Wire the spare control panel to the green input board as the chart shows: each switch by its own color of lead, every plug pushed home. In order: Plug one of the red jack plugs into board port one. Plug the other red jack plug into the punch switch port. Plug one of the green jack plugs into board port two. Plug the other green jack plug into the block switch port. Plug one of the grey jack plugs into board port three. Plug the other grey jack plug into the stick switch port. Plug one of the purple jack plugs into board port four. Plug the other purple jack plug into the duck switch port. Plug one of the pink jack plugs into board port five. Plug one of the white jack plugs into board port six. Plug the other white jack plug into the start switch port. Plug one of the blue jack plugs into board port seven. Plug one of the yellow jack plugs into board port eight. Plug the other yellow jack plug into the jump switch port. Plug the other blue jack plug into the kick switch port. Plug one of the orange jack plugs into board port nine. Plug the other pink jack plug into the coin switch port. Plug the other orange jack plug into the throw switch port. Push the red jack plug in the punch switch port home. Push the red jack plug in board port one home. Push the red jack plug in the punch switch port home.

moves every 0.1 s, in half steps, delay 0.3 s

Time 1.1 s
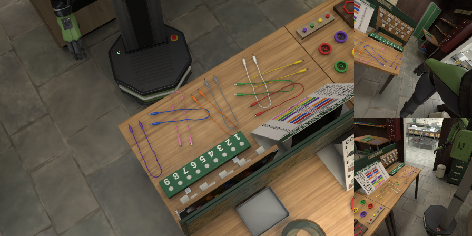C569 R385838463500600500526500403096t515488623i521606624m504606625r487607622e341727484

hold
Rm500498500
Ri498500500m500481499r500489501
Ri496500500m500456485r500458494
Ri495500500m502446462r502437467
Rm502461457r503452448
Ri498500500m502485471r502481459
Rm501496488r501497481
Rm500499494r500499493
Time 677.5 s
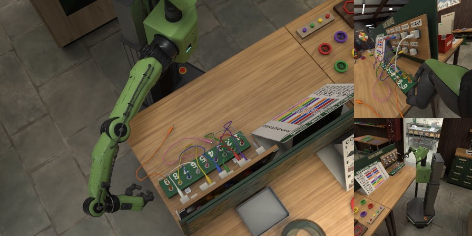C569 R444894331533569564589499455009t518529606i518564608m506544574r490540566e420856379

B499500496
B495500485
B489500469
R492498503 B483501454
B478501442
B475501435
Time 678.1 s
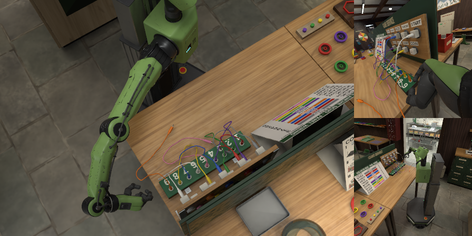C569 R441894332534569564589500454009t518529606i518564608m506544574r490540566e418856380

R498500502 B473502430
B473502428
B474502432
B477501441
B481501450
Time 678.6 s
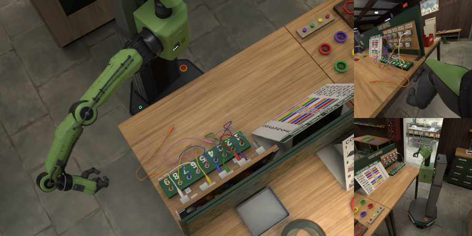C569 R396894349547569556577500436009t518529606i518564608m506544574r490540566e384856400

R504498498 B486501462
R504500498 B491500477
R506500498 B494500493
R508500495 B488500500
B475500501
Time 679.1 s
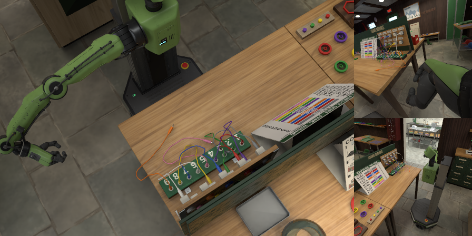C569 R357894375558569544562499421009t518529606i518564608m506544574r490540566e356856427

B460500501
B448500501
B443500501
B443500501
B447500501
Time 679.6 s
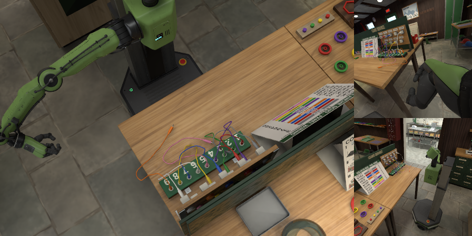C569 R351894384558569544561500421009t518529606i518564608m506544574r490540566e350856437

B456500500
B468500500
B484500500
B496500504
B500500513
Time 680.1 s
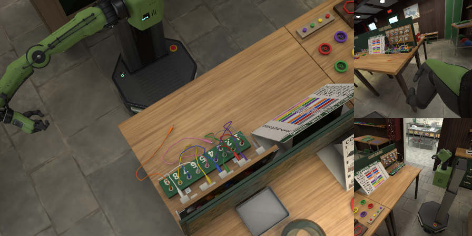C569 R337894409558569544561499421009t518529606i518564608m506544574r490540566e336856461

B498500526
R502498502 B495500538
B494500549
B493500559
R504500498 B492500566
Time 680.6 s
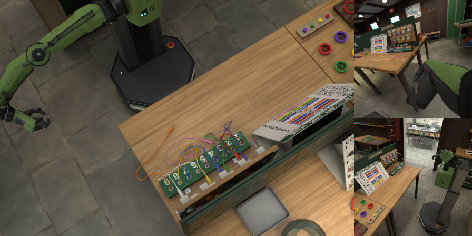C569 R340894409556569546564500423009t518529606i518564608m506544574r490540566e337856462

B491500572
R502498502 B491499577
B491499580
B490499579
B490499576
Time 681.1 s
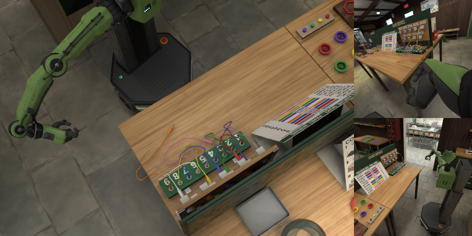C569 R372894397545569557579500439009t518529606i518564608m506544574r490540566e357856447

B491499573
B492500566
B493500558
R498500500 B494500549
B496500539
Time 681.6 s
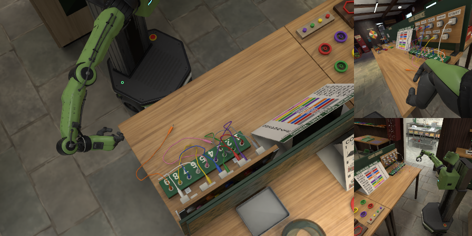C569 R420894392525569568594500466009t518529606i518564608m506544574r490540566e393856435

R498500500 B497500527
R498500500 B498500515
R496500500
hold
hold
